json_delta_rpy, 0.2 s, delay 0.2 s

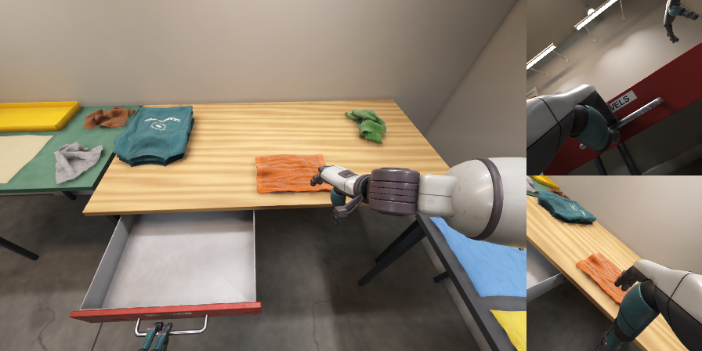R 537 -188 956, 10 3 -99, 95 28 10, 119, tips 22 -12 152, 30 128 154, 6 128 155. L 237 287 720, 82 3 -57, -57 -4 -82, 0, tips 22 -52 151, 30 -65 154, 7 -63 152. Base. Head 0 49. Camera 160 0 1498, 66 0 -75, 0 -100 0

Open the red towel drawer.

{"left": {"position": {"x": -2.4, "y": -0.1, "z": 0.0}}}
